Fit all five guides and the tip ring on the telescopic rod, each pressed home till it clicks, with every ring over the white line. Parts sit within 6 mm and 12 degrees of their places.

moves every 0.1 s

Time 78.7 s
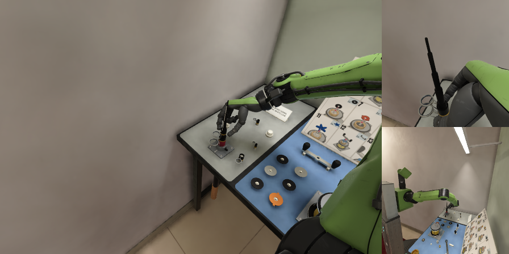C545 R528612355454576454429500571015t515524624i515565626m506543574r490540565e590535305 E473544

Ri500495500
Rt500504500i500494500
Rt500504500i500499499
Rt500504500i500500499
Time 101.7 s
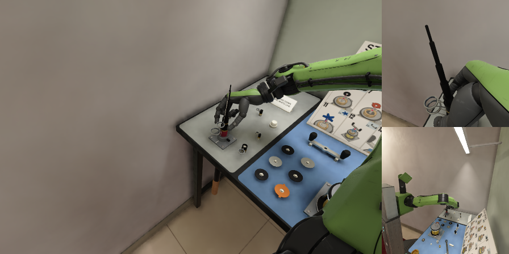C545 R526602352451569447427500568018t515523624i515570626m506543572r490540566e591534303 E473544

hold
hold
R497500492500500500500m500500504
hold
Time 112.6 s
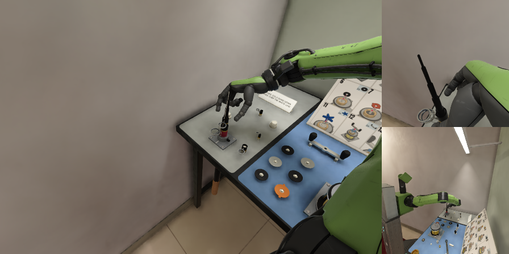C545 R528595356450570448428500569034t515513624i515580625m506544574r490540566e590531303 E473544

R495502490492509508500
R495502490493507507500
R495502491495506506500
R497502493497504504500
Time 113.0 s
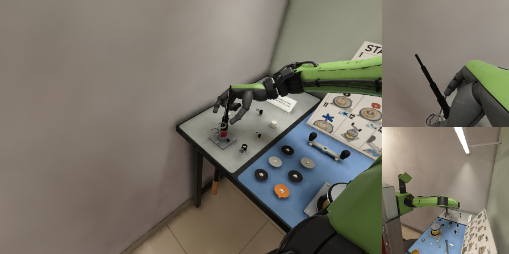C545 R525596354438558448436500576034t515513624i515580625m506544574r490540566e595538300 E473544

R499502494498502502500
R499501495499501501500
R499501495
R500503496500501500500
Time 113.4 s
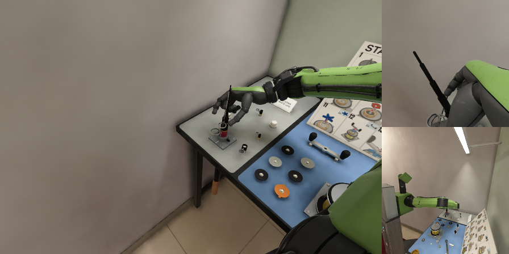C545 R525596354435556448437500578034t515513624i515580625m506544574r490540566e596540299 E473544

R501505496
R499505495500502500500
R497504495
R494502495500502500500
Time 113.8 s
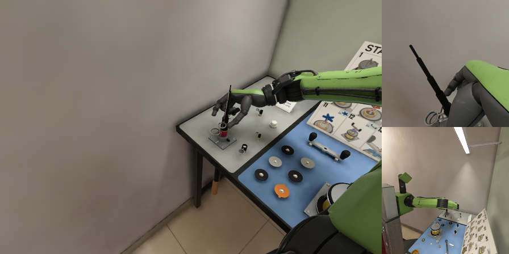C545 R524599354434556449439500579034t515513624i515580625m506544574r490540566e597541299 E473544

R492500496500503500500
R492499497500503500500
R493500498500503500500
hold
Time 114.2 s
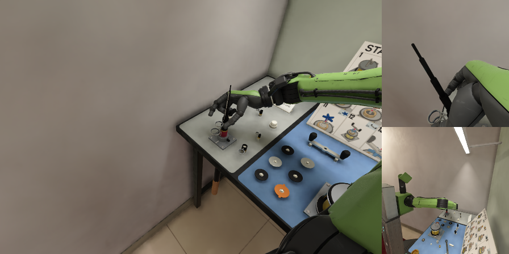C545 R521599354432556452442500582034t515513624i515580625m506544574r490540566e597541299 E473544

R499499497
R502496497501498499500
R504494497502496498500
R506494498503494496500
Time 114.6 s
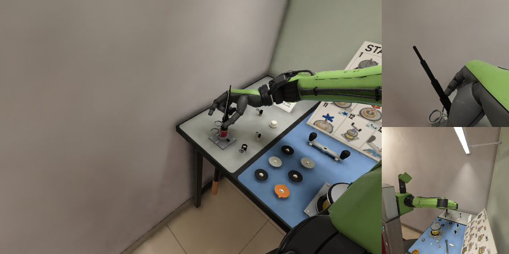C545 R522598354433557452441500581034t515513624i515580625m506544574r490540566e596540299 E473544

R508495499505492493500
R510496501507491492500
R510496501508490492500
R510496500507490492500
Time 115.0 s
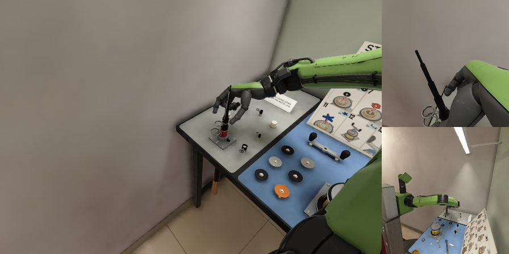C545 R526597356446568450431499572034t515513624i515580625m506544574r490540566e592533302 E473544

R508496499506491493500
R506497498505493495500
R504498496504495497500
hold
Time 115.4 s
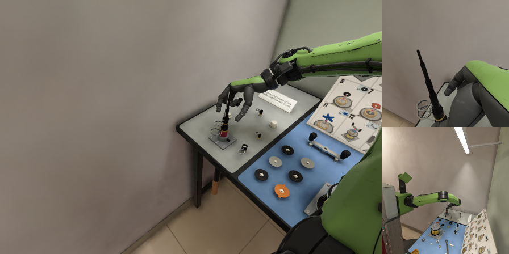C545 R529596358457575449424500565034t515513624i515580625m506544574r490540566e587529304 E473544

R501499495
hold
hold
R498500492500499500500
R496501489500498500500
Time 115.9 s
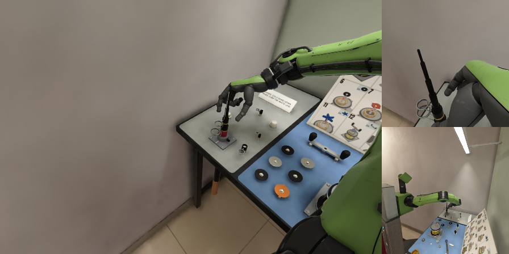C545 R529596357458575449423500564034t515513624i515580625m506544574r490540566e587528304 E473544

R495502489500497500500
R495501490
R497500492500499500500
hold
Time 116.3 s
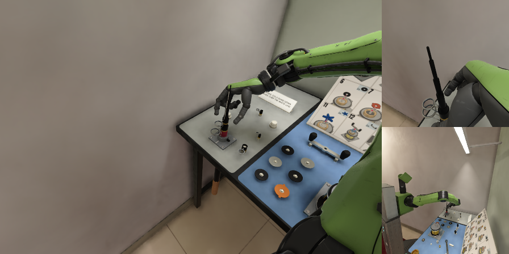C545 R528597355459575448421500562034t515513624i515580625m506544574r490540566e587528305 E473544

R500500495
hold
hold
hold
R500499496
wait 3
Rt500506500i500496500
Ri500495500
Rt500506500
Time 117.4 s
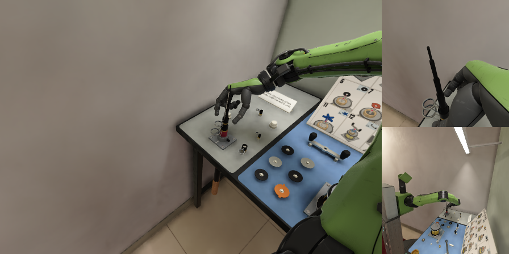C545 R528597355459575448421500562028t515517624i515577625m506544574r490540566e587528305 E473544

Rt500504500i500495500
Rt500504500i500495500
Rt500504500
Rt500504500i500495500
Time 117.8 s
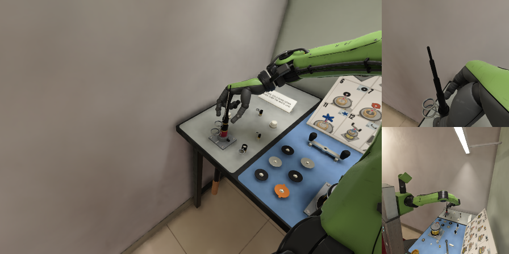C545 R528597355459575448421500562021t515522624i516572625m506544574r490540566e587528305 E473544

Rt500504500i500495500
Rt500504500
Rt500504500i500495500
Rt500505500i500495500
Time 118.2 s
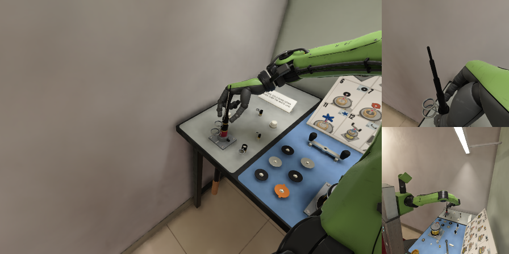C545 R528597355459575448421500562014t515527625i516567625m506544574r490540566e587528305 E473544

Rt500505500i500495500
Rt500505500i500495500
Rt500505500i500495500
Rt499505500i500495500
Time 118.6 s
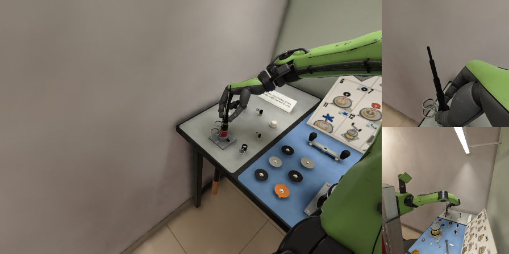C545 R528597355459575448421500562006t516532625i516562626m506544574r490540566e587528305 E473544

R500500496t500503499i500496499
Rt500507497i501492497m500500498r500500498
Rm500500497r500500497
Rt500509497i501490497m500500497
Rt500510498m500500497r500500497
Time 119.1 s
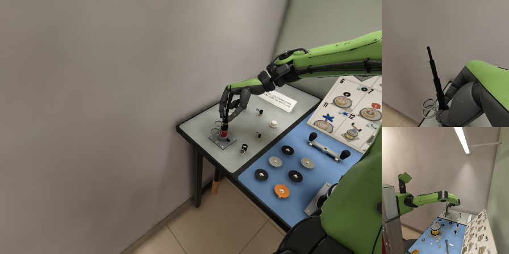C545 R528597355459575448421500562003t516534624i516559625m506544572r490540563e587528305 E473544

Rt500511498i502489497m500500497r500500497
Rt500512497i502487496m500500497
Rt500513496i502486495m500500497r500500497
Rt500514496i502485495m500500497
Rt501515495i503484494m500500497r500501498
Rt501516495i503483494m500500497
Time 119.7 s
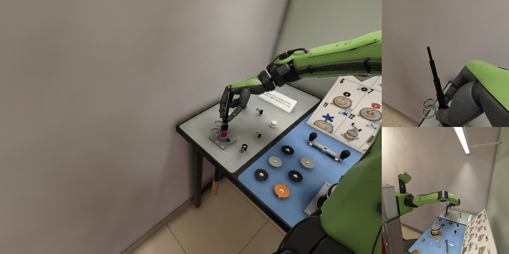C545 R528597355459575448421500562002t516535625i516559626m506544566r490541558e587528305 E473544

Rt501517494i503482493r500501499
Rt501518493i503481492r500501499
Rt501519493i503480492m500500499
hold
Rt501520493i504479492m500501498r500501499
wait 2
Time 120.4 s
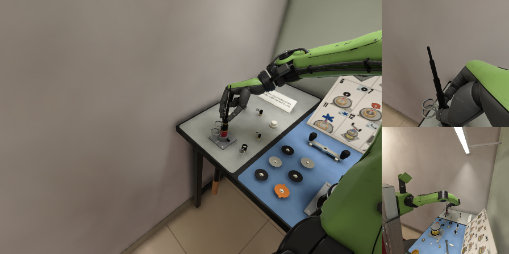C545 R528597355459575448421500562002t516535624i518559626m507545563r490543557e587528305 E473544

Rt501518493i501481492r500500499
Rt500520493i500479491
Rt501520493
hold
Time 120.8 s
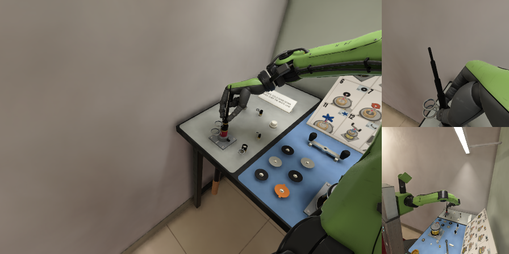C545 R528597355459575448421500562002t515535624i516559626m507545563r490543556e587528305 E473544

Rt504524490i505476489
Rt504530486i506470485
Rm500500501
Rt505532485i507468483
Rt505532485i506467483
Rt505533484i507466482
hold
R501501496499501500500
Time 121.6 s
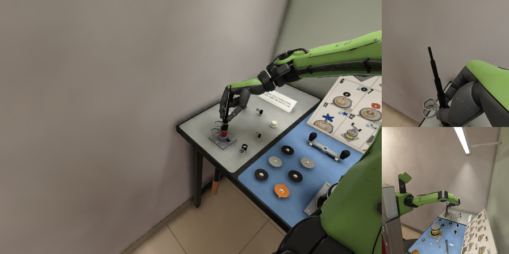C545 R527597355459575448421500561001t515536624i516558626m507545563r490543556e587528305 E473544

R501502497499502501500
R501504497
R501507497500501500500
R501509497501501499500
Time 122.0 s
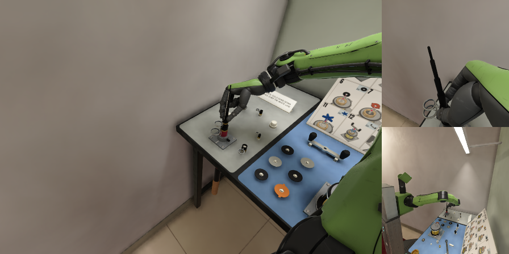C545 R528597355458575449422499563001t516536624i516558626m507545563r490543556e588529305 E473544

R501512497
R501514497501501498500
R501516497
R502516497
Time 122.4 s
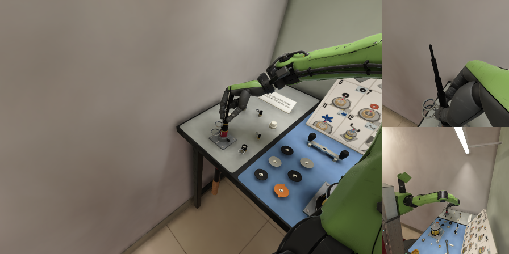C544 R528598356458576450423499563000t518536624i517557625m507545563r490543556e588529306 E473544

hold
R502513497
R502510497498500500500
R502507497
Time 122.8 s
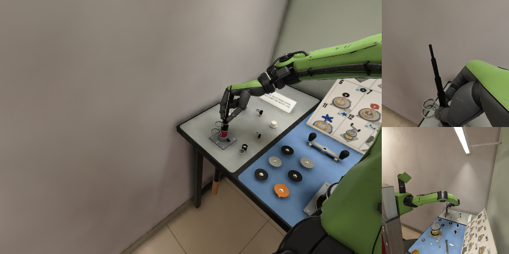C545 R528598356458576450422499563000t518536624i517556625m507545563r490543556e588529306 E473544

R502505497498500500500
R502502497
R502500497499500500500
hold
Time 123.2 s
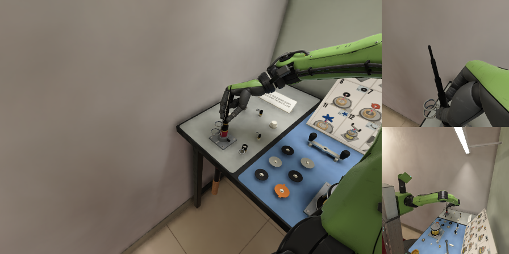C545 R528597355458575448422499563000t516536624i516557625m507545563r490543556e588529305 E473544

hold
Rt503526489i505474488m500500499
Rt501509497i502491497m500500499
Rt500499500i500501500m500500501
Rt500498500i500502500m500500501
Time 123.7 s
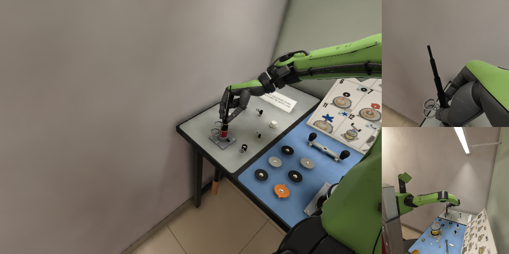C545 R527598355458574448422500563003t517535624i517560626m507545563r490543556e588529305 E473544

Rt500497500i499502500
R501500497t500496500i499503500
Rt499488500i499511499m500500502r500498504
Rt499490500i499512499m500497505r500499505
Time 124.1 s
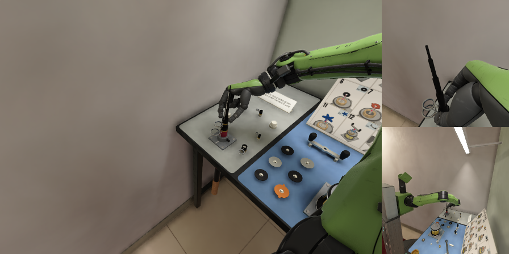C545 R528598355458574448422500563014t516527624i516567625m507545565r490542558e588529304 E473544

Rt499494500i499509499m500499504r500499506
Ri499502500m500499507r500499506
Ri500498500m500500506r500499505
hold
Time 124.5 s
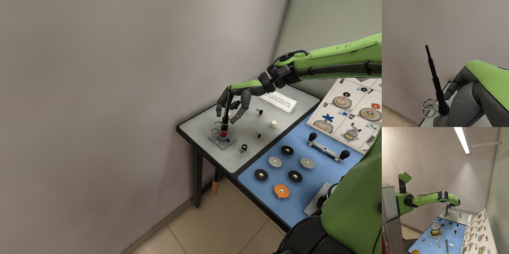C545 R528598355458574448422500563019t515523624i515571625m507543573r490541565e588529304 E473544

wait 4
Rt500498500i500502500
R501500496
R503500498500501500500
R506498502500502500500
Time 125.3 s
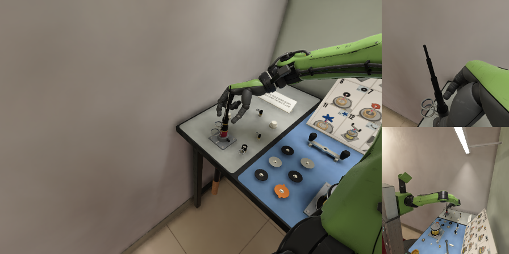C545 R528598356457574449423500564022t515521624i515572625m507543574r490541566e588529304 E473544

R512497506501502499500
R517498507502501498500
R526508494501494498500
R533519479499487500500
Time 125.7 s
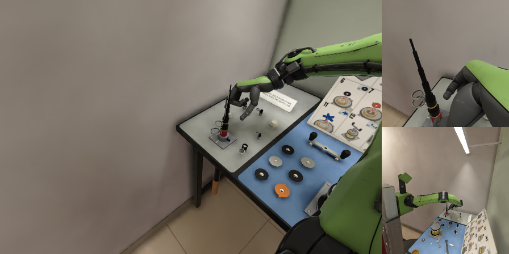C545 R537600358461576448420500560022t515521624i515573625m507543574r490541566e587531305 E473544

R532527468498483501500
R525530465498483502500
R510526467499486501500
R498521471499490499500
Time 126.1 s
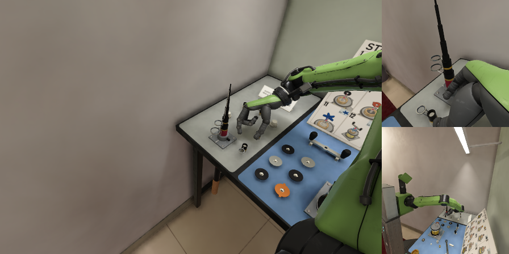C545 R545611348471573439409499541022t515521624i515573625m507543574r490541566e587537307 E473544

R493515475500493499500
R494512479500496499500
R497506485
hold
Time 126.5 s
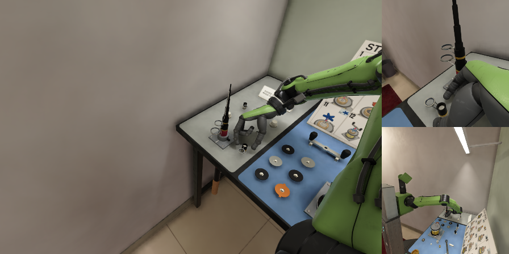C545 R543616343475573437407500537022t515521624i515573625m507543574r490541566e586537309 E473544

hold
hold
R500499491t500505500i500496500
R500501490
Rt500505500i500496500
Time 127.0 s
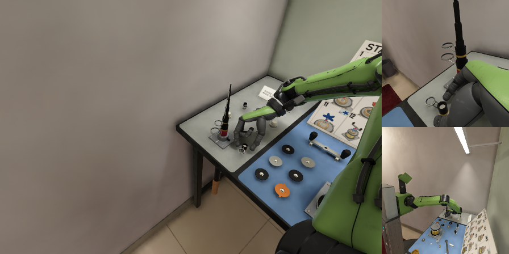C545 R543617342475573437407500537016t515525624i515569625m507543574r490541566e586538309 E473544

Rt500504500i500496500
Rt500504500i500496500
Rt500504500i500496500
Rt500504500i500496500
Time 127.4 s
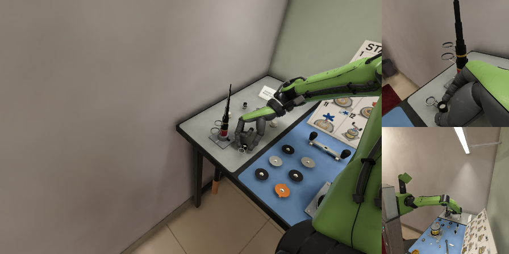C545 R543617342475573437407500537009t515530624i515565625m507543574r490541566e586538309 E473544

Rt500504500i500496500
Rt499504500i500496500
Rt499504500i500496500
Rt500501500i500499500
